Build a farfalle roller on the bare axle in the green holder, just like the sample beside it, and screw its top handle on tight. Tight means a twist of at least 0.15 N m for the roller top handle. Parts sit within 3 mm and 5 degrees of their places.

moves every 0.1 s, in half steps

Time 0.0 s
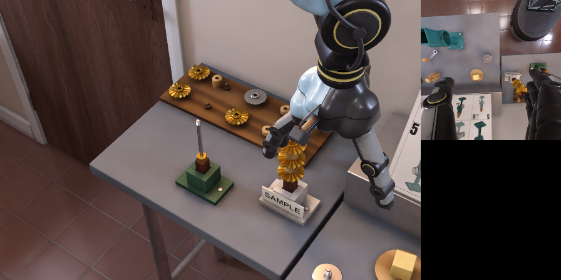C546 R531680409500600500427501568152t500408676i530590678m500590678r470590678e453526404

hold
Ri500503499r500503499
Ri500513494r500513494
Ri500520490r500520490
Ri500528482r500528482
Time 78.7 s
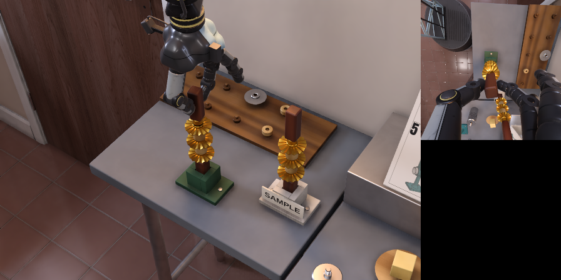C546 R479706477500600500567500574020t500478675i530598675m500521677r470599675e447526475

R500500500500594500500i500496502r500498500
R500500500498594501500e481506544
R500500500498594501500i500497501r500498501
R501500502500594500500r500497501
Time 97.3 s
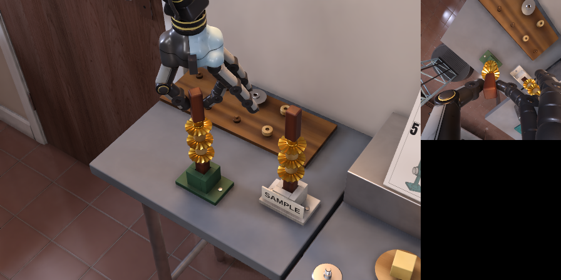C546 R479707477500600501600500505020t500477675i530598675m500519677r470603673e442529487

R500498500500530500500i500497501r500499500
R500498500500530500500
R499498498500528500500r500498501
R499498498500528500500r500496502e487506523
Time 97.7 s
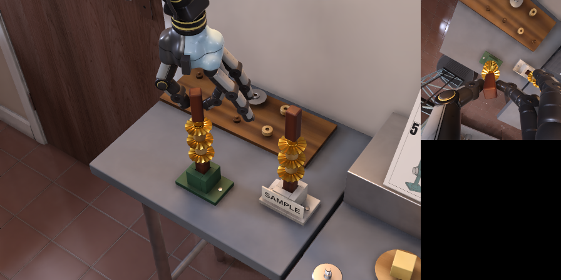C546 R479707477500600501599500484020t500477675i530595676m500519677r470601673e441530489

R500498500500530500500
R501498502498530501500
R500498500498530501500
R499498498500530500500r500498501
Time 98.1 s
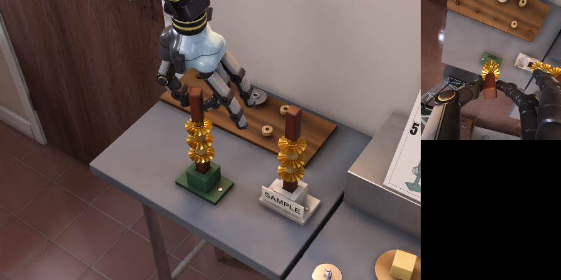C546 R479707477500600500593500463020t500477675i530595676m500519677r470598675e438532495

R499498498500530500500
R499498498500528500500
R500498500500528500500
R500498500500530500500
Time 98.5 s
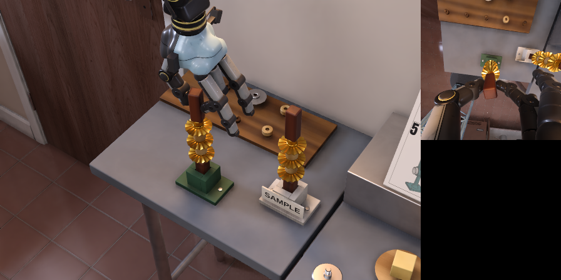C546 R479707477500600501584500445020t500477675i530595676m500519677r470597676e438532497

R500498500500530500500
R500498500500528500500
R500498500500530500500
R499498498500530500500
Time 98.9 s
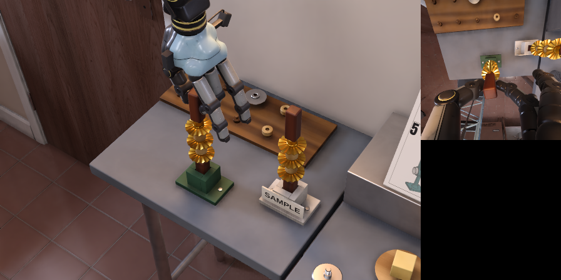C546 R479707477500600501570500429020t500477675i530595676m500519677r470597676e436533499

R499498498500530500500
R499498498500530500500
R500498500500528500500
R500498500498528501500
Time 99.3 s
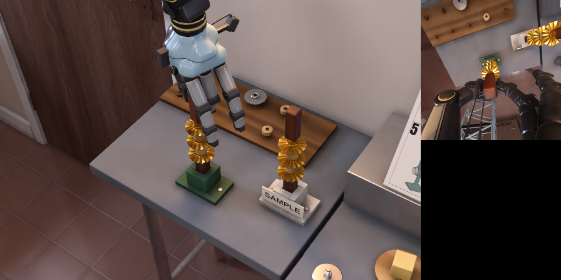C546 R479707477500600501554501416020t500477675i530595676m500519677r470597676e435534501

R500498500498530501500
R500498500500530500500
R500498500500530500500e492506513
R499498498500530500500
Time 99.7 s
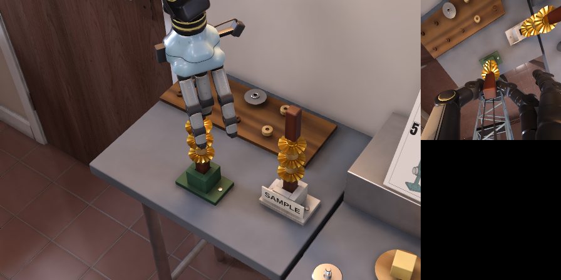C546 R479707477500600500535500406020t500477675i530595676m500519677r470597676e434536504

R500498500500528500500
R500498500500528500500
R499498498500530500500
R499498498499530498500e489506517
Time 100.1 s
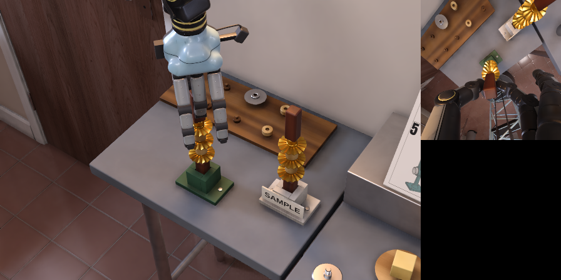C546 R479707477500600500515500401020t500477675i530595676m500519677r470597676e433537506

R499498498499530498500
R498498501500530500500
R499498498500530500500
R501498497500528500500
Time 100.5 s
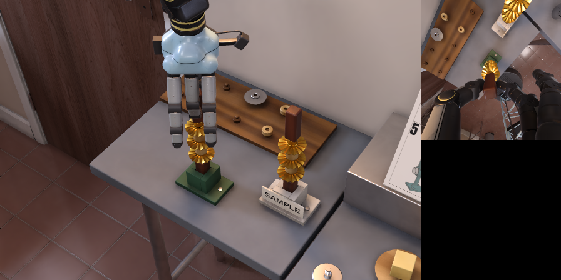C546 R479707476501600500494500400020t500477675i530595676m500519677r470597676e431538509

R500498500500528500500
R498498501500530500500
R498498501500530500500
R500498500500530500500
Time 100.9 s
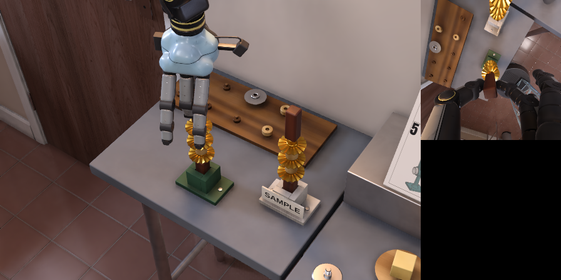C546 R479707477501600500474500404020t500477675i530595676m500519677r470597676e430539511

R500498500500528500500
R499498498498528501500e489510517
R499498498498530501500
R500498500500530500500
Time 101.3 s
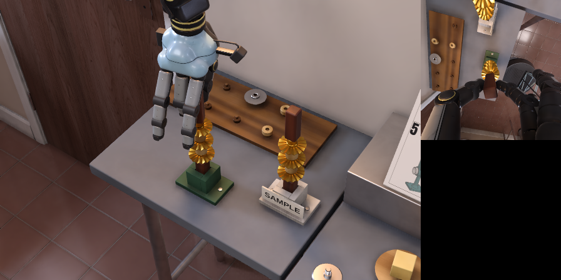C546 R479707476500600500454500411019t500477675i530595676m500519677r470597676e428541513

R500498500500530500500
R501498497500530500500
R499498498500530500500
R500498500500528500500
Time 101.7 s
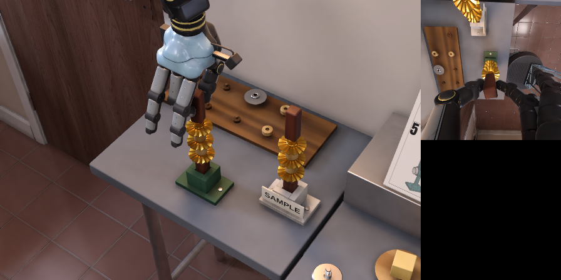C546 R479707476500600500437500423020t500477675i530595676m500519677r470597676e428542514

R500498500500528500500
R500498500500530500500e491508511
R498498501500530500500
R498498501500524500500
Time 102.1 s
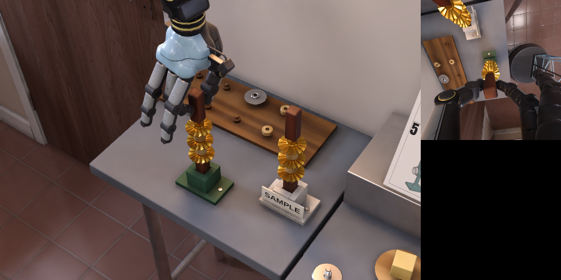C546 R479707477500600500422500437020t500477675i530595676m500519677r470597676e427543516

hold
hold
R501498497500502500500
hold
hold
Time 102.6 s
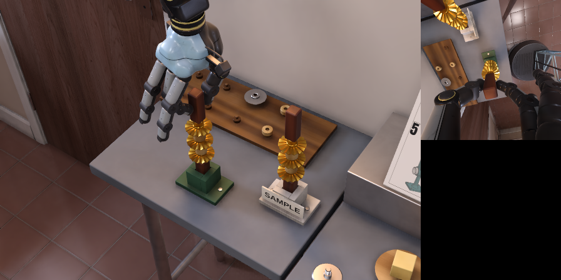C546 R479707477500600500419500441020t500477675i530595676m500519677r470597676e427543516

R501498497500496500500t500510497m500485495
R499498498500490500500t500503499m500495498
Rt500499500m500501500
hold
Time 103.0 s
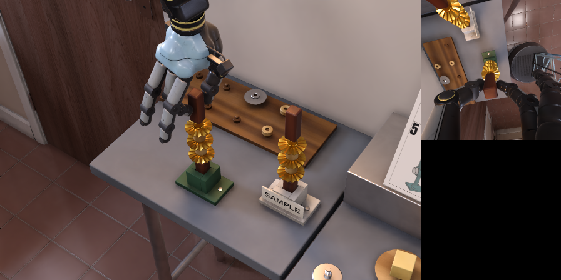C546 R479707476500600500422500437023t500475675i530595676m500521678r470597676e427543516

Rt500499500
R500498500t500499500m500500499
R500486500t500497500m500502500
R500472500t500492500i500510495m500509500r500509495
R500450500t500488500i500519489m500512500r500516490
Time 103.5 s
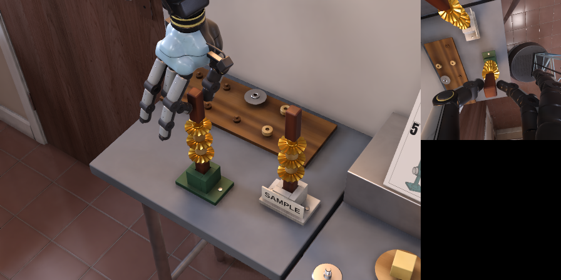C546 R479704476500600500422500438029t500472675i530597675m500524678r470598675e425541516

R500436500t500487500i500520488m500513500r500516490
R500428500t500488500i500518488m500512500r500516489e458452500
R500432500i500511492r500513491e458458502
R500446500t500496500i500508494r500511492
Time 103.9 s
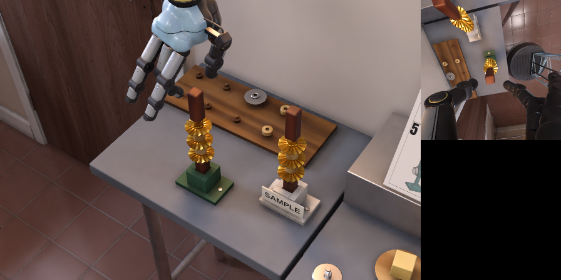C546 R479691476501600500422500438056t500459675i530620661m500538678r470618662e418531515

R500462500i500505496
R500480500
Rr500502498
hold
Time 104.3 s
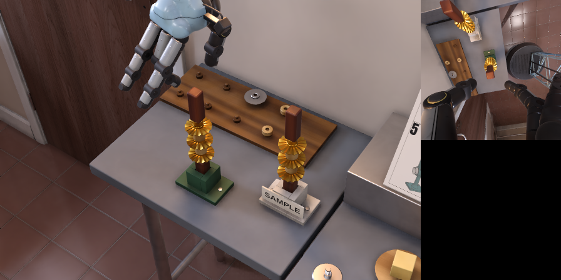C546 R479686476500600500422500438059t500458675i530625657m500540678r470623659e415528514

hold
hold
hold
hold
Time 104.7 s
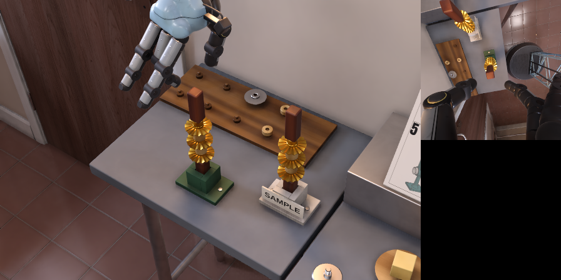C546 R479686476500600500422500438059t500458675i530625657m500540678r470623659e415528515

hold
hold
hold
hold
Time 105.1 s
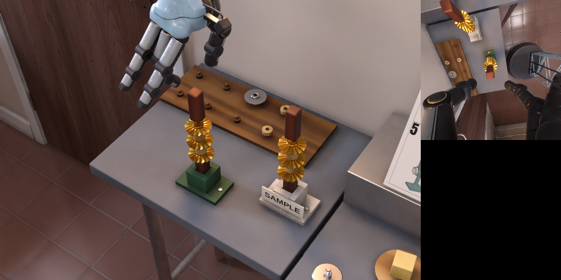C546 R479686476500600500422500438059t500458675i530625657m500540678r470623659e415528515

done
